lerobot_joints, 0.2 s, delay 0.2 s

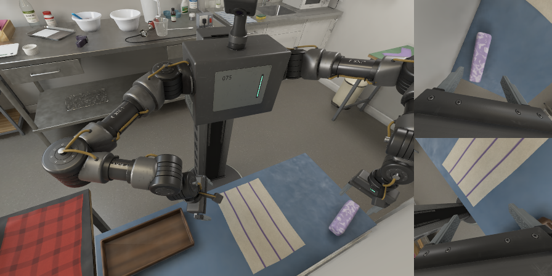R joints 81 53 -89 126 -65 6 97, 393 -202 89, -10 45 -89, 90 -34 -28, 110. L joints 110 31 -126 94 -64 16 84, 564 290 122, 0 0 -100, -92 -39 0, 84. Torso joints 730. Base. Camera 704 -333 772, -65 24 -73, 31 95 3
{"right_j1.pos": 80.6, "right_j2.pos": 52.7, "right_j3.pos": -88.5, "right_j4.pos": 126.4, "right_j5.pos": -64.7, "right_j6.pos": 5.8, "right_j7.pos": 97.2, "right_grip.pos": 100, "left_j1.pos": 110.4, "left_j2.pos": 30.9, "left_j3.pos": -126.3, "left_j4.pos": 93.6, "left_j5.pos": -63.6, "left_j6.pos": 15.8, "left_j7.pos": 83.8, "left_grip.pos": 76, "t1.pos": 730.2, "forward.pos": 0.0, "left.pos": 0.0, "turn_left.pos": 0.0}

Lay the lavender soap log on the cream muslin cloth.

{"right_j1.pos": 92.9, "right_j2.pos": 37.3, "right_j3.pos": -103.8, "right_j4.pos": 129.2, "right_j5.pos": -63.9, "right_j6.pos": 0.7, "right_j7.pos": 98.4, "right_grip.pos": 100, "left_j1.pos": 110.5, "left_j2.pos": 30.8, "left_j3.pos": -126.4, "left_j4.pos": 93.6, "left_j5.pos": -63.4, "left_j6.pos": 15.9, "left_j7.pos": 83.8, "left_grip.pos": 76, "t1.pos": 730.7, "forward.pos": 0.0, "left.pos": 0.0, "turn_left.pos": 0.0}
